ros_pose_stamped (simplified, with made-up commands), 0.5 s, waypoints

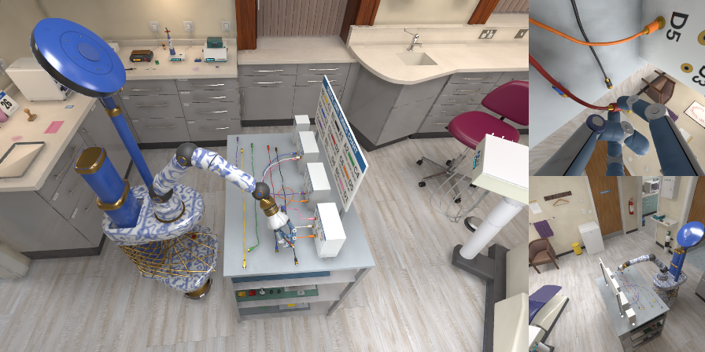R 648 -315 988, 45 -55 -71, 46 -54 71, 18, tips 0 29 102, 11 2 147, -11 1 146. Base. Camera 496 -793 1968, 6 65 -75, 100 -7 2
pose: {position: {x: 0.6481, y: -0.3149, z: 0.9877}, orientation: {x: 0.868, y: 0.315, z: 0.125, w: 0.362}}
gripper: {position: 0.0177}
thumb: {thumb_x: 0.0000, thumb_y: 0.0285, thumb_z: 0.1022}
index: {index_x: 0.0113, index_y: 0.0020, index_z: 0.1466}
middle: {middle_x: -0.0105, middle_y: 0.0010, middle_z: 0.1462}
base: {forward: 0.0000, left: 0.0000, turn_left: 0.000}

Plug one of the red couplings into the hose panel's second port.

pose: {position: {x: 0.6857, y: -0.2917, z: 1.0210}, orientation: {x: 0.761, y: 0.524, z: 0.215, w: 0.318}}
gripper: {position: 0.0029}
index: {index_x: -0.0046, index_y: 0.0003, index_z: 0.1393}
middle: {middle_x: 0.0054, middle_y: -0.0003, middle_z: 0.1388}
base: {forward: 0.0001, left: 0.0002, turn_left: 0.000}
